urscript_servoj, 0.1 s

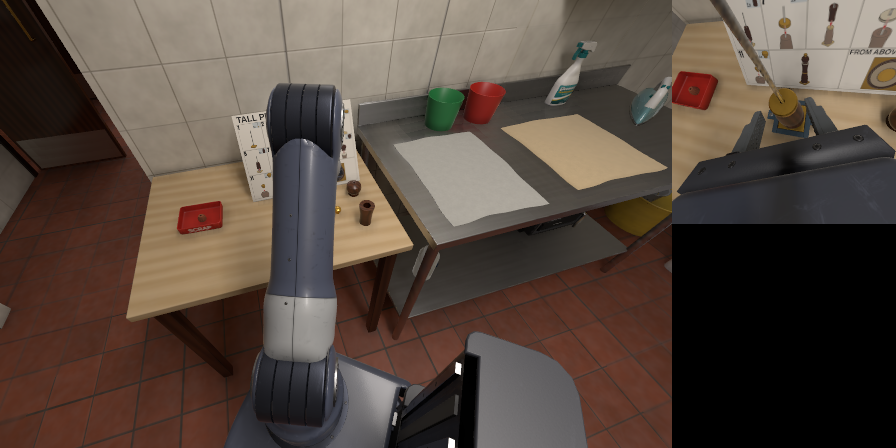R joints 74 47 85 71 31 78, 332 -538 139, 62 -36 -70, -50 -87 0, 60. Torso joints 522. Camera -32 78 745, 23 -62 -75, -93 -35 0
servoj([1.2854, 0.8284, 1.4802, 1.2341, 0.5465, 1.3680])
rq_move(117)
set_torso([0.522])

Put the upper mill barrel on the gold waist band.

servoj([1.3635, 0.7766, 1.5502, 1.2357, 0.5949, 1.3029])
rq_move(103)
